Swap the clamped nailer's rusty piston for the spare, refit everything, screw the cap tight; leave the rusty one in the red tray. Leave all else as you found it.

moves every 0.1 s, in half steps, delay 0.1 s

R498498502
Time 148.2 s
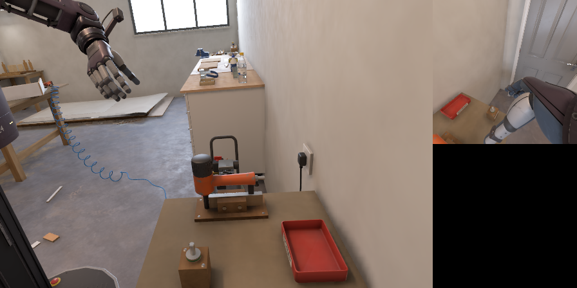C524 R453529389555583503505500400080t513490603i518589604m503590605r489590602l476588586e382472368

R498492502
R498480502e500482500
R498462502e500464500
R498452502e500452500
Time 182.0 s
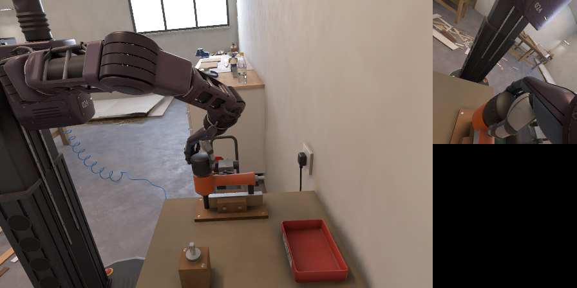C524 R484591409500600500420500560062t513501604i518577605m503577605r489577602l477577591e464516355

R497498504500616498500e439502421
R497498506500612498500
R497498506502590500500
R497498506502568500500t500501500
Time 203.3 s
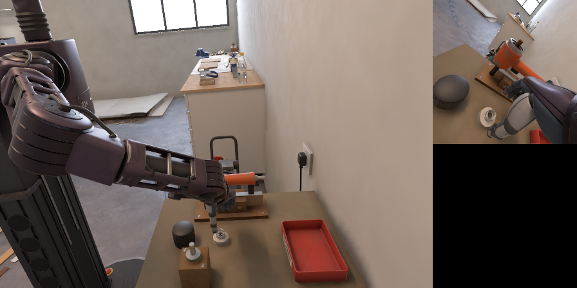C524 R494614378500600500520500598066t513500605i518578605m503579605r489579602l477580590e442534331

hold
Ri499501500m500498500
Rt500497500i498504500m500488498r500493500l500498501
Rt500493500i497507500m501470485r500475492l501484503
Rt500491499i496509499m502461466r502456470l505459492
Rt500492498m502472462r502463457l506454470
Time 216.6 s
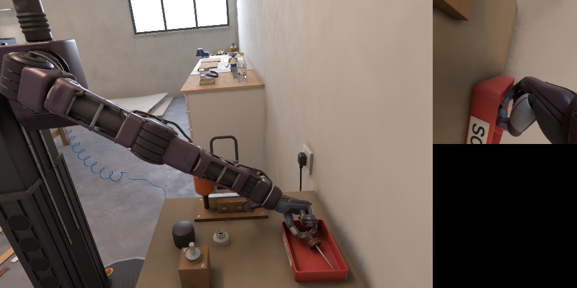C524 R550627368532559426592500540002t514527592i515546593m505538553r491536547l482535543e463559378

Rt500496500i499504500
Rt499491499i498513498m500499502r500500501l500500501
Rt499491500i499512498m500499506r501497503l501498503
Rt500497499i499507498m500499507r500499504l500499503
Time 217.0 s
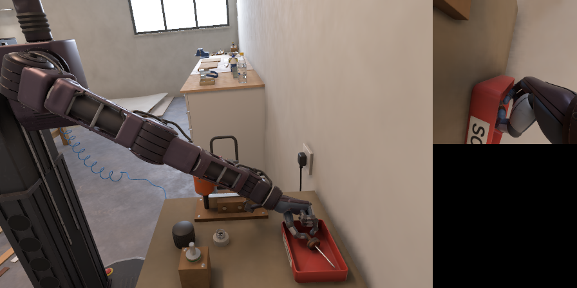C524 R550627368532559426592500540009t514523592i515552593m505537553r491536547l481535543e463559378

Rt500502499m500499506r500498504l501498505
Ri500499500m500500504r500501504
Ri500499500r500499504l501499503
Rm500501502r500500503
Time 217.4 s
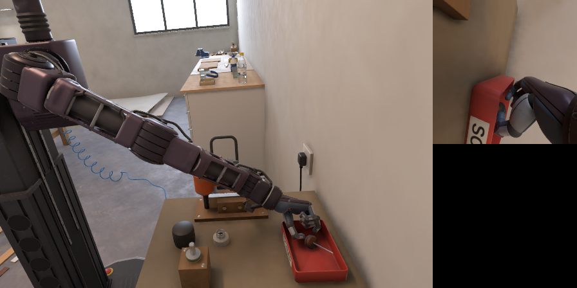C524 R550627368532559426592500540014t514520591i514559591m505536560r491534552l482533548e463559378

Rl500500501
R498482500r500500501l500500501
R498454500r500500501
R496422499
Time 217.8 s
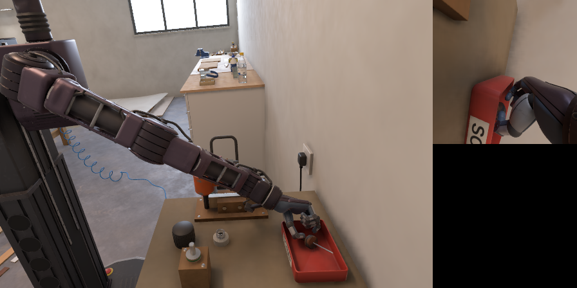C524 R550626369532559426592500540014t514521590i514558591m505537562r492534555l482533549e463558377

R494398501
R479392497
R456400490502498502500e482424410
R435424482509494509500
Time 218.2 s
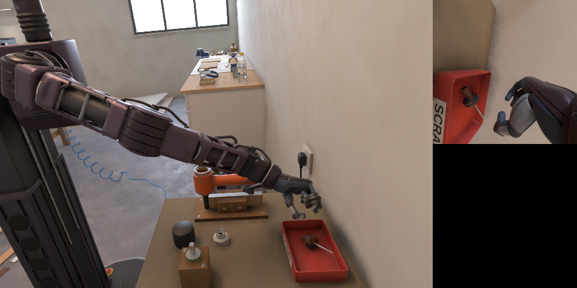C524 R549608368532559426592500540014t514521590i514558591m505537562r492534555l482532550e464545362

R424454478518488516500
R420478474525484521500
R416490475529482522500
R412494475529482524500
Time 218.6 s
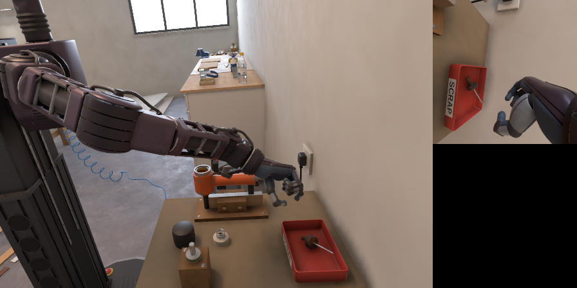C524 R535598364532569435588503547014t514521590i514558591m505537562r492534555l482532550e455534343

R410496474529480524500
R410496474529480524500e423466438
R410498474529482524500
R410498474529482524500
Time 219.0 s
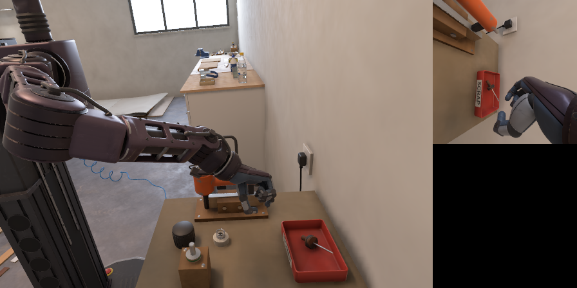C524 R517597359527585454580506559014t514521590i514558591m505537562r492534555l482533550e440528329

R412500473529482524500
R412498473531482524500
R411500471531482524500
R416504473529482524500
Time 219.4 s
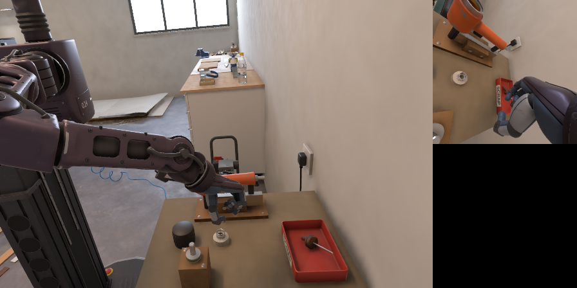C524 R499597355516596475571506570014t514521590i514558591m505537562r492534555l482532550e424525320

R424512476529482522500
R441522482525484519500
R464530489518488514500
R483526496509494509500
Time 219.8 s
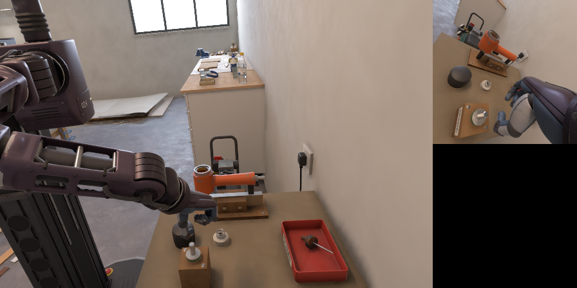C524 R484600350504600496562501579014t514521590i514558591m505537562r492534555l482533550e413525317

hold
R498504502
hold
hold
hold
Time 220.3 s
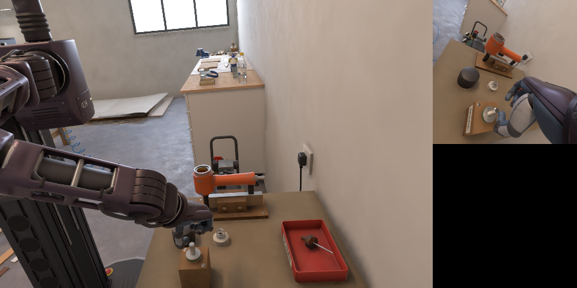C524 R481603350500600500559500580014t514521590i514558591m505537562r492534555l482533550e415525317

R500516502
R498532500
R498538500
R498532502
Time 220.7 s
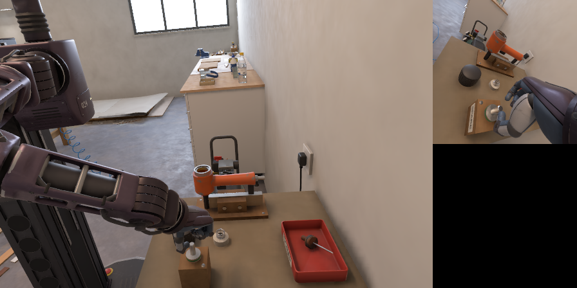C524 R481608350500600500559500580014t514521590i514558591m505537562r492534555l482533550e416526318

R500520502
hold
hold
hold
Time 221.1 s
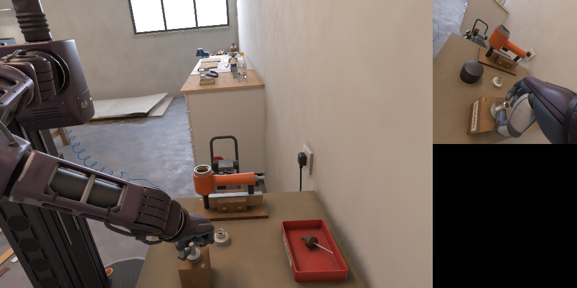C524 R481611350500600500559500580014t514521590i514558591m505537562r492534555l482532550e419527319

hold
hold
R500498502
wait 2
Rt501505500i501495500
hold
Ri501495500
Ri500495500
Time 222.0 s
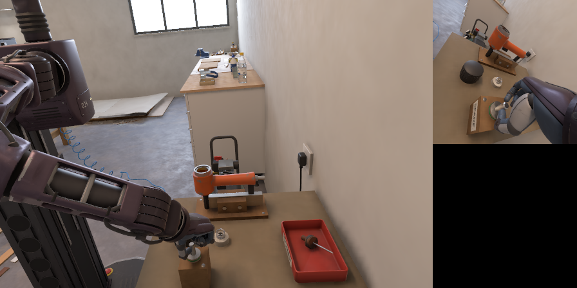C524 R481611349500600500559500580008t514525590i515554592m505537562r492534555l482532550e419527319

Ri500495500
Rt500497500i500495500
Rt500496500i501495500
Ri501495500
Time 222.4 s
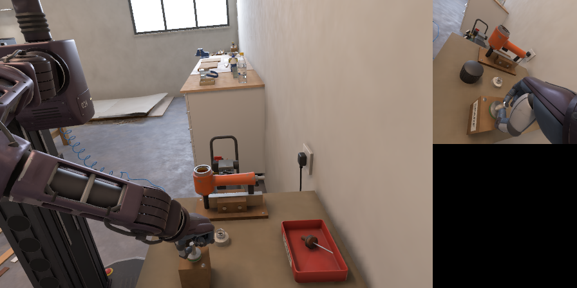C524 R481611349500600500559500580005t515525590i515549592m505537562r492534555l482533550e419527319

Ri501495500
Rt500501500i500499500
Rt501508497i501494496m500500499r500500499l500500499
Rt501515494i502489491m500500497r500500497l501500498
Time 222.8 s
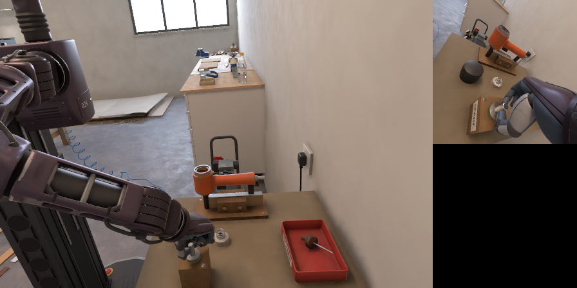C524 R481611350500600500559500580005t514523591i516545592m505537562r492534555l482532550e419527319

Rt502518491i504485488
Ri503485488m500500497l501501498
R500488502t502518491i504482487m500500497r500500498l501500498
R500470502r500500498
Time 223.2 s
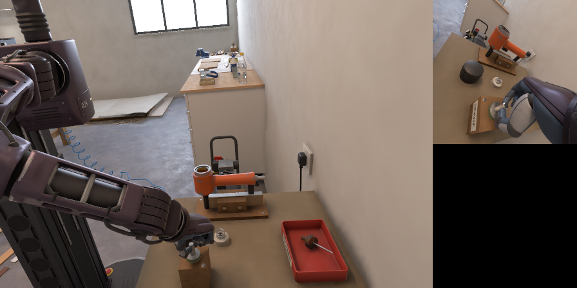C524 R481611350500600500559500580002t515526590i516545592m505537559r492534553l483533548e419527319

R498446502m500500497r500500498l500500498
R498424502
R498406502500496500500t502518490m500500498r500500498l500500498
R500394502500492500500m500500498r500500498l500500498
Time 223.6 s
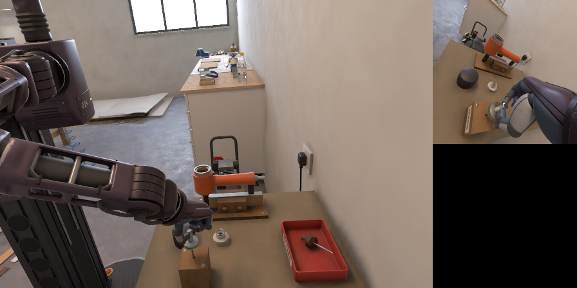C524 R482599350500600500559500581002t514526591i516545592m506537556r492534551l482533545e414525317

R499390510502488500500
R501390522502482500500
R502404542502480500500m500501498r500501499l500501499
R505422570502478500500
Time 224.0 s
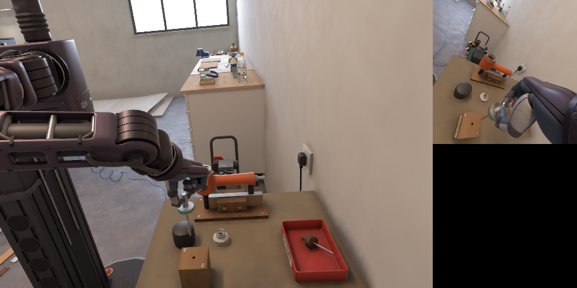C524 R481578352501600501551499586002t514526591i516545593m506537554r492534549l482533544e408523316

R508446592502478500500
R508472606500480500500
R507490614502482500500r500501499l500501500
R507498616502482500500
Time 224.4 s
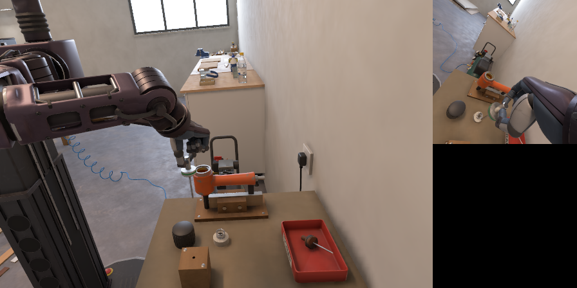C524 R483568370501600501538499592003t514526591i516545593m506538552r492535548l482534543e416522318

R507500614502482500500
R507500614502482500500
R505500614502482500500
R505500610502484500500
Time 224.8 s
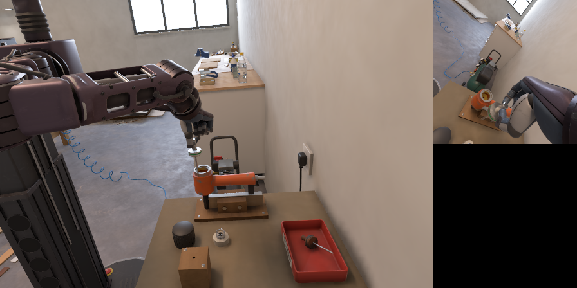C524 R484568393500600502526498596003t514526591i516545593m506538552r492535547l482535543e430521323

R504510594502486500500
R503522566502488500500
R501524534502490500500
R500514514
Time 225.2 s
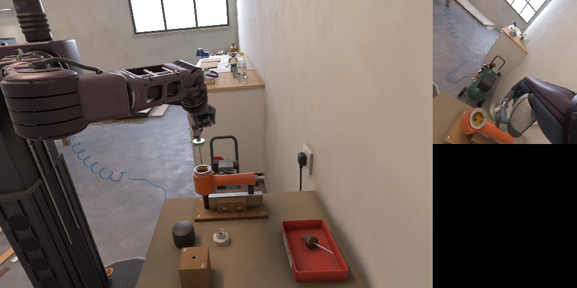C524 R485571410500600503517497599003t514526591i516545593m506538552r492535547l482535543e444522331

hold
R498500502500500498500
hold
hold
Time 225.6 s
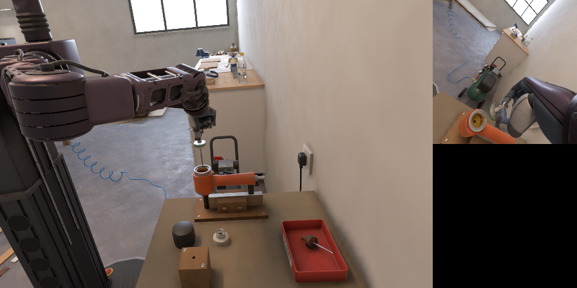C524 R486573410500600504515496599003t514526591i516545593m506538552r492535547l482535543e445523333

hold
hold
hold
R496498501
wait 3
R498510502502500502500
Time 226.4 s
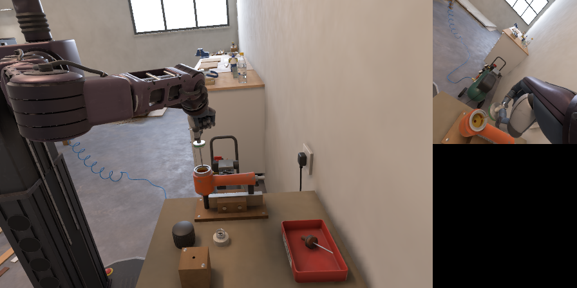C524 R485572410501600504515496599003t514526591i516545593m506538552r492535547l482535543e445523332

R498522500
R498528500502500502500
R498526500
R498524502
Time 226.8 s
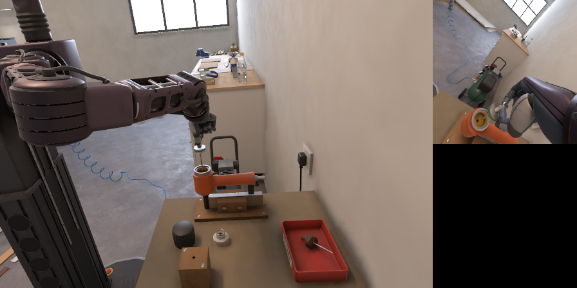C524 R485577410499600505515495599003t514526591i516545593m506538552r492535547l482535543e445525332

R498522502
R498524502
R498522502
R500514502
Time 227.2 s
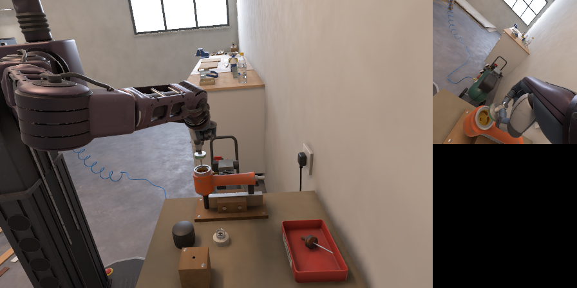C524 R485582410499600505515495599003t514526591i516545593m506538552r492535547l482535543e445527333

hold
hold
hold
R496518503i505482485r499501499
R496536503
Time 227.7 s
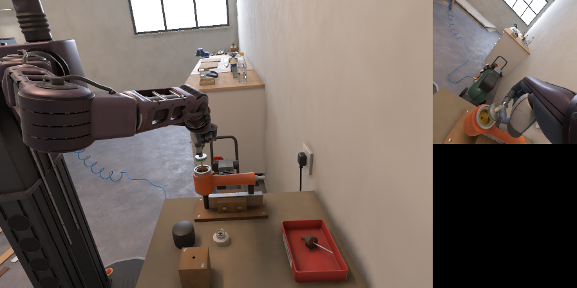C524 R485583410499600505515495599003t514526591i516545593m506538552r492535547l482535543e445527333

R498542502
R498534502
R498524502
R498518502
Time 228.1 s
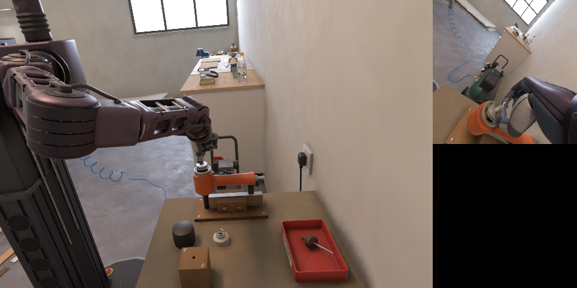C524 R485590410499600505515495599003t514526591i516545593m506538552r491536547l482535543e446530334

R498510502
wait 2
R498502500t502513493i503485489
R498500500t500505498i501494497
Rt500499500i500501500
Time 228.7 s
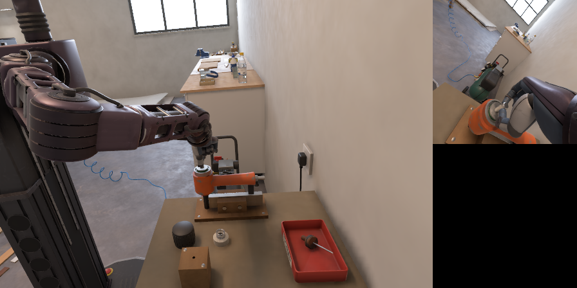C524 R485592410500600505515495599003t514526591i516545593m506538552r491536547l482535543e446531334

R498496500t500497500i500503500
R498482498494500501500t500494501i499505500
R498466498490500499500t500491500i499512499m500499504r500499504l500500501
R498470500t500496500i498512498m500498506r500499503l500498505
R498486500496500499500t500501499i499507498m500499507r500498506l500499503
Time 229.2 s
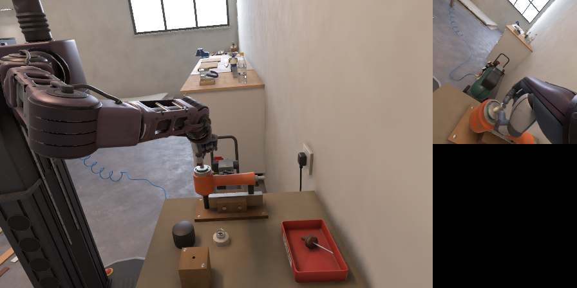C524 R485589409499600502515498599011t514520591i515551593m506538553r491536547l482535543e446530334

Ri500501500m500500505r500500503
Ri500498500m500500504r500501503l501499502
Rr500500502l501499503
Rt501504500i501495500r500499503l501499503
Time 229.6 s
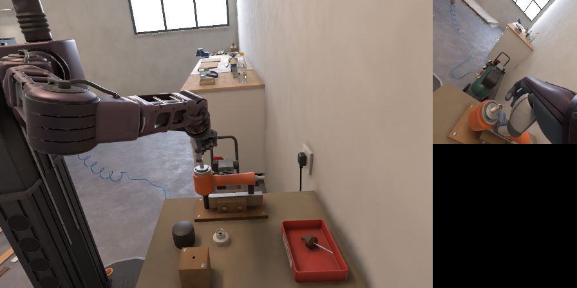C524 R485587409500600500516500599013t514521590i514558592m506537561r491535552l481533547e446529334

hold
Ri501495500
Rt500502500i500495500
Rt500502500i500495500
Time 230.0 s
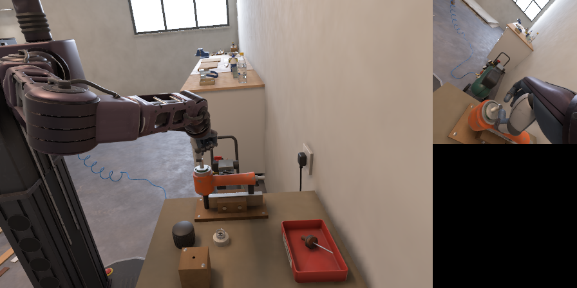C524 R485587409500600500515500599007t515524590i515553592m506536562r491534555l482532550e446529334

Rt500498500i501495500
Rt500497500i501495500
Ri501495500
Ri500495500
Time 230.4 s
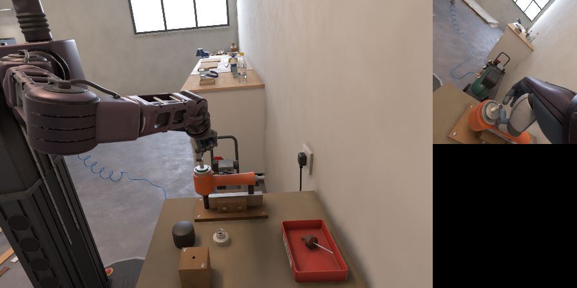C524 R485587409500600500515500599005t514524590i516547592m506536562r491534555l482532550e446529334

Rt500504499i500498498
Rt501513495i502491493m500500498r500500498l500501499
Rt500505500i500499500m500500501r501500500l500500501
Rt500503501r500500501l500500501
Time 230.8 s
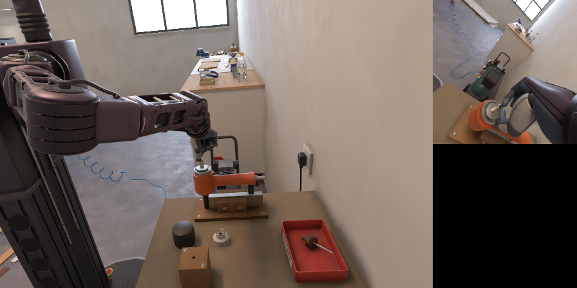C524 R485587409500600500515500599000t515527589i516542589m506536561r491534555l482533549e446529334

Rt500502502r500500501
R498506502t500504501e502496502
R499514504t500505500
R499520504t500505500
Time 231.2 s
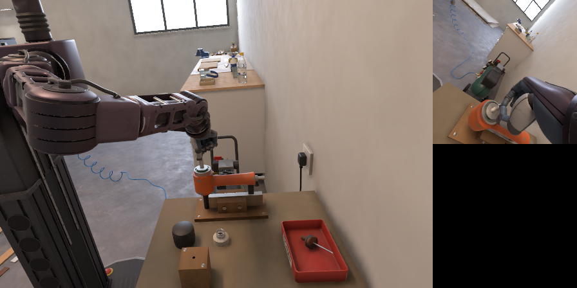C524 R485588409500600500515500599000t515531590i516542591m506536563r492534555l482533550e446528334

R498522502t501504498i501496498
R498526500t502513492i503488492m500500498r500500498l501500498
R498528502t504520485i505481484m500500497
R500528502t504523482i505479481r500500497
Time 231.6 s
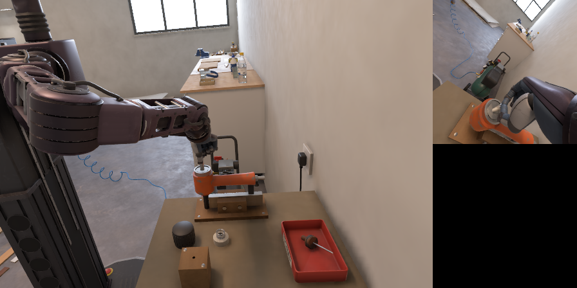C524 R485591409500600500515500599000t515534590i516542591m506536562r492534555l482533550e447530334

R498528500m500500497l501500498
R498522500m500500497r500500498
Rr500500498l501500498
R498522500m500500497r500500498l500500498
